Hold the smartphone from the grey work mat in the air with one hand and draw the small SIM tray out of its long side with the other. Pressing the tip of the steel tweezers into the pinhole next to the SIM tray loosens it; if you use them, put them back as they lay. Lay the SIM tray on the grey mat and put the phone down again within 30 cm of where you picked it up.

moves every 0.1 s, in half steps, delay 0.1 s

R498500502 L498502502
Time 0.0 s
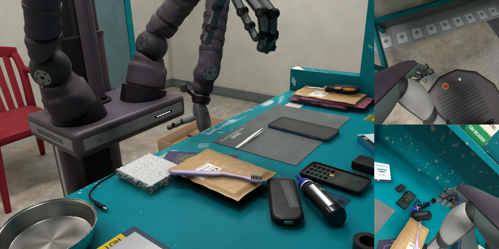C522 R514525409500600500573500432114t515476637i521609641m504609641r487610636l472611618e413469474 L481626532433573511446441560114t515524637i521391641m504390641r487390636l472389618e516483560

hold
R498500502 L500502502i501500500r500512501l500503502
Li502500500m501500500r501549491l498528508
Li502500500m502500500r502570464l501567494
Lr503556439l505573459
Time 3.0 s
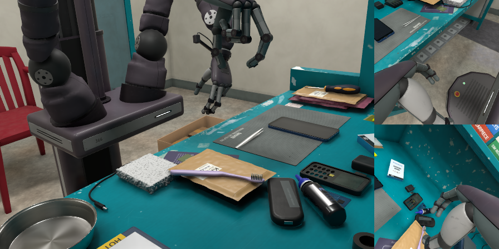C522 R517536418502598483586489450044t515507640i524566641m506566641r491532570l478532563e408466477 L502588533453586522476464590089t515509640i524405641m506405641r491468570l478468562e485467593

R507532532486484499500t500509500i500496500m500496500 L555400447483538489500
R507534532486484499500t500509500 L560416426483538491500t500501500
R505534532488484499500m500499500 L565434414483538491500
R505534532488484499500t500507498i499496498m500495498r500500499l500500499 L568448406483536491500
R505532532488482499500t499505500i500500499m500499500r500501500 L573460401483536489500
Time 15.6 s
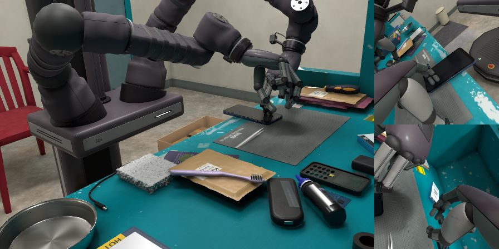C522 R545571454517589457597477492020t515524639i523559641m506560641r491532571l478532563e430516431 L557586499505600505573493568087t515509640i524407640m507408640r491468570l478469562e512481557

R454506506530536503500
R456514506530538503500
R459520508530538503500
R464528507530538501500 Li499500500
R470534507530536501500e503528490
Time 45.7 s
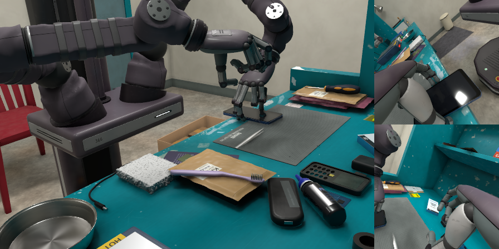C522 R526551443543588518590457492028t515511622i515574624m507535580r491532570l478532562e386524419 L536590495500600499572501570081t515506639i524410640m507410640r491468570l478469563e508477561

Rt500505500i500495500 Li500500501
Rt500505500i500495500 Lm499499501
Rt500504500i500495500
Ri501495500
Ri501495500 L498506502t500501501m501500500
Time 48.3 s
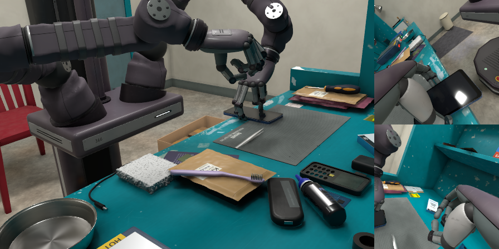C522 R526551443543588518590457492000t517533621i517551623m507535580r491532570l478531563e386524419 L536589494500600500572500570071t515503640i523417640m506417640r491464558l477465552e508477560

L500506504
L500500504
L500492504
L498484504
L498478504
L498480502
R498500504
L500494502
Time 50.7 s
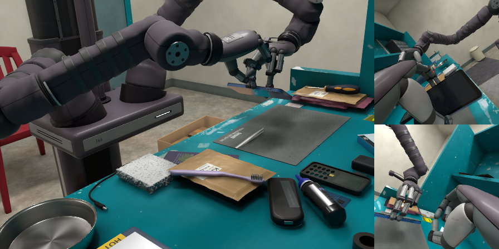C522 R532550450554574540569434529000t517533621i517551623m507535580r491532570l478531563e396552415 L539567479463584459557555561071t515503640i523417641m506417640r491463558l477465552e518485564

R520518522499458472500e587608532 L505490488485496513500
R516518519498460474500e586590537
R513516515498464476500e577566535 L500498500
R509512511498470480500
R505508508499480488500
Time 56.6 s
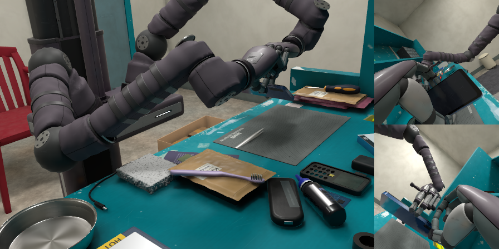C522 R541557460552563558539422549000t518536621i518547622m507536570r491535561l478534555e419577424 L539565476457577452551564557071t515503640i523417641m507417641r491463558l476464552e522488563

R487484489t500507497r499501498l499501498 Lt500479500
R485482485t500502499i500498499m500501497r500501497l499501497
R485482485t500500499i500500499m500500499r500500499l500500499
R485482485m500499502r500499502l500499502
R485484487i500499500m500498504r500499504l500499504
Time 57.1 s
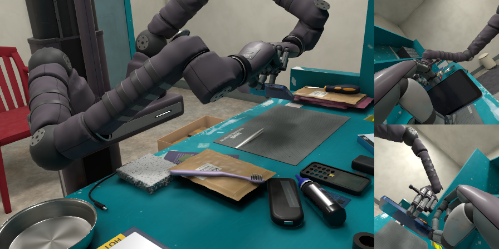C522 R539554457552563558539422549000t517535621i518547622m507538566r491536558l477535552e417576423 L539565476457577452551564557071t515503640i523417641m507417641r491463558l476464552e522488563

R489486491m500499504r500499503l500499503
Rr500499502
R496496500m499500502l500499501
R498498502r500500501
Rt500502500i500498499
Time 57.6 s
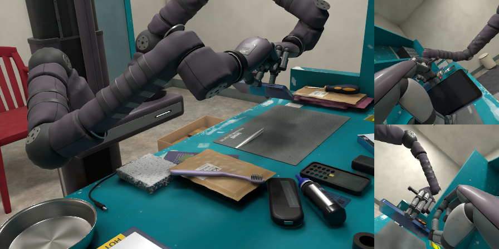C522 R537552454552563558539422549000t517535621i517547623m507536571r491534562l477533556e416574422 L539565476457577452551564557071t515503640i523417641m507417641r491463558l476464552e522488563

Rm500500501
hold
R505508510m500500502r500499501l501500501e513512507
R516524523500500502500t501500500i500501500m500500503r500499503l501499503
R527538534502502502500t500498500i499503500m500501505r501498506l500499505
R532546541t500497500i500503500m500501505r501499506l500499505
R527540534502502502500i500502500m500500503
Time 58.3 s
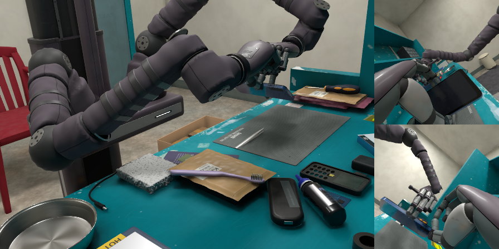C522 R539555457552563558540422549000t517535621i517550623m507535574r491533566l478532559e418576423 L539565476457577452551564557071t515503640i523417641m507417641r491463558l476464552e522489563

R516524523m500500503
R507510511
Rm500500502
hold
hold
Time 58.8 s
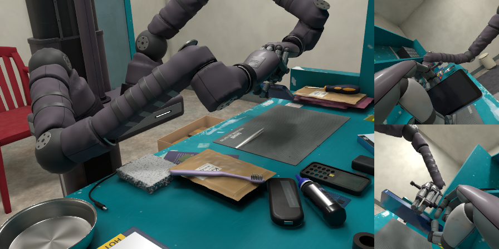C522 R542560461552563558541422547000t517532621i517552623m507535579r492532570l478532562e419578425 L539565476457577452551564557071t515503640i523417641m507417641r491463558l476464552e522489563

R503504506500502500500
R505506508500504500500
R507508509
R505508510
R505506508 Lt499479500i500510499
R503504508
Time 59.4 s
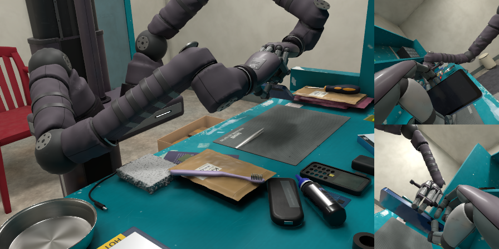C522 R543561462553563557542422547000t517532621i517552623m507535579r492532570l478532562e419579425 L539565476457577452551564557071t515503640i523417641m507417641r491463558l476464552e522489563

hold
hold
Rt500501501
hold
hold
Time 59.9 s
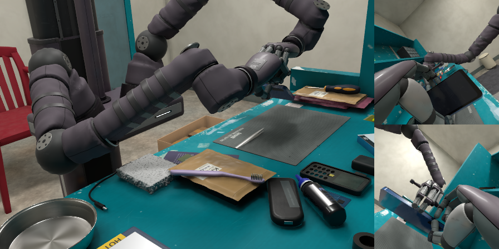C522 R544562462553562557542422547000t517533621i517552623m507535580r492532570l478532562e419579425 L539565476457577452551564557071t515504640i524418641m507418641r491463558l476464552e522489564

Ri500499499
Rt501503500
hold
Rt500500501
Rt500500499i500497499r500500499
Rt500501499i500496498m500500497r499500497l500501498
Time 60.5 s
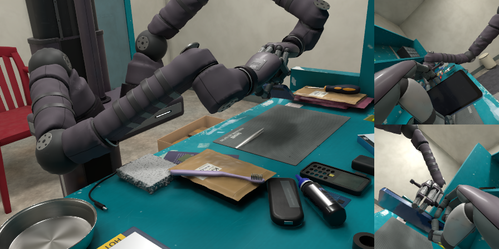C522 R544562462553562557542422547000t517534621i517552623m507535580r492532570l478532562e419579425 L539565476457577452551564557071t515504640i524418641m507418641r491463558l476464552e522489564

Ri501496498m500500496r499500496l500500497
Rt501502500m500500496r500501497l500500497
Rm500500497r500501497l500501497
hold
Ri500498500
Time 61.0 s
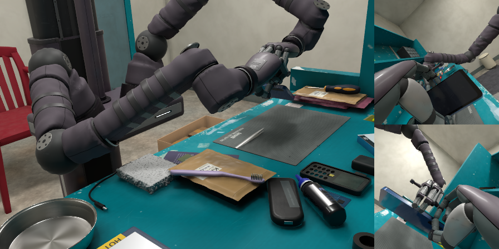C522 R544562462553563557542422547000t517535620i518549621m507535575r491533565l478532559e419579425 L539565476457577452551564557071t515504640i524418641m507418641r491463558l476464552e522489564

Rt500501500
Rt500502500
Ri500498499
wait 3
R498500502
R498498502
R496498500
R496496500 L498498502
R496496498
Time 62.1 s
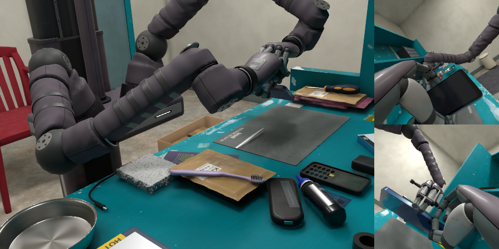C522 R544562462553563557542422547000t517536621i517549622m507535574r491533564l478533558e419579425 L539565476457577452551564557071t515504640i524418641m507418641r491463558l476464552e522489564

hold
Rt501503499i501497499m500500499
Ri501496498m500501498r500500499l500500499
Rt501504499r500501498
Rm500501498l500501498
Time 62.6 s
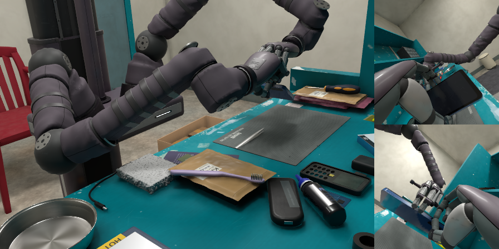C522 R543561462553562557542422547000t517536621i518548622m507535573r491533564l478533557e419579425 L539565476457577452551564557071t514503640i524418641m507417641r491463558l476464552e522489564

Lt502479500
Rt500504498i500495497r500500499
hold
Ri501495497m500500499
hold
Rt500505498i501494497r500501499l499500499
R498498500t500506497i501493496m500500499
Lt503478500i498510499
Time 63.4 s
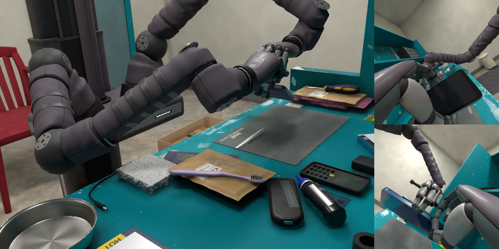C522 R543561462553562557541422547000t517536621i517548622m507536570r491535561l477534555e419579425 L539565476457577452551564557071t514503640i524418641m507417641r491463558l476464552e522489564

R496496498t501508497i502492495m500501498r500501498l500501498
R496494498
R494492497m500501498r500501498
R494492497
hold
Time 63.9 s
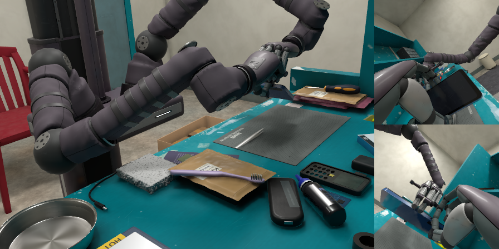C522 R543561461553563557541422547000t518536622i519548623m507538567r491536558l477535553e419579424 L539565475457577452552564557071t514503640i523417641m507416641r491463558l476464552e522489563

Lt504480500i499511498m499512497
hold
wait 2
R496496498
R496494498
R494492497
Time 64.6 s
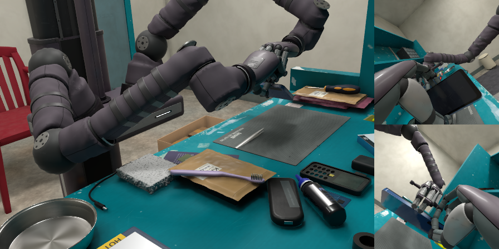C522 R542560461553563557541422547000t518536622i519548623m507538567r491536558l477535553e418578424 L539565475457577452552564556071t514502640i524417641m507416641r491463558l476464552e522489563

R494490497e504500502
R493490495t500509495i501491494m500500499r500500499l500501499e504500502
R493490495t500507496i501493496e504500502 Lt506481500
R494494497t500506497i500494496m500499500r500499501l500500501e504500502
R494494497t500503499i500497498m500499502r500499502l500499502e506500501 Lt500479500m499510498
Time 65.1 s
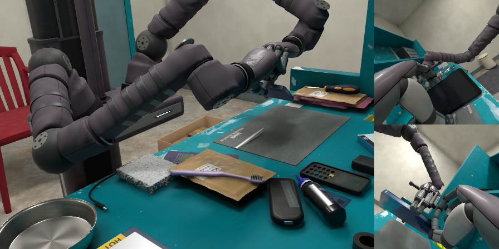C522 R541559460553562557541422547000t518536622i519548623m507538566r491536557l477536552e418578424 L539565476457577452552564557071t518503640i523417640m506417641r491463558l476464552e522489563

R494494497t500503498i500497498m499499504r500498504l500498503
R494492497m499499505r500499504l500498503
R494492497r500499503
R491490495m500500502 Lt498479500m501510498
R491490495m500500502r500499501l501500501
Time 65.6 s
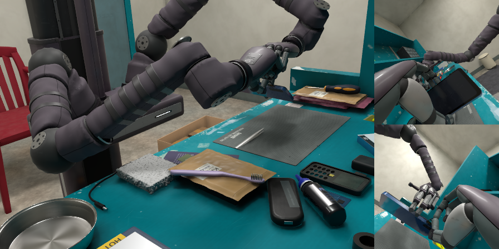C522 R540557459553562557542422547000t517536621i518548622m506536571r491534563l477533556e417578424 L539565476457577452551564557071t517503640i523417640m506417641r491463558l476464552e522489563

R491490495
R491490495r500500501
R491490495
R491490495
R491490495
